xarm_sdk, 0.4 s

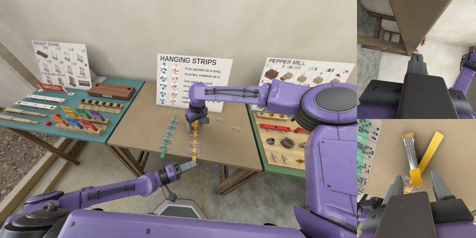R 508 -56 804, -6 -3 -100, 52 -85 0, 62. L 323 -48 762, 44 -90 0, 1 1 100, 2. Base. Camera 127 5 1307, 64 4 -76, 7 -100 0
right.set_servo_cartesian([507.5, -55.7, 803.9, 180.0, 3.8, 31.5])
right.set_gripper_position(559)
left.set_servo_cartesian([322.7, -48.5, 761.8, 89.9, 0.4, 26.3])
left.set_gripper_position(14)
base.move(0.0, 0.0, 0.0)

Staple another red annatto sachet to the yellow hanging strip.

right.set_servo_cartesian([507.9, -56.7, 804.7, 179.9, 3.7, 31.6])
right.set_gripper_position(198)
left.set_servo_cartesian([322.7, -48.5, 761.8, 89.8, 0.5, 26.4])
left.set_gripper_position(0)
base.move(0.0, 0.1, 0.0)
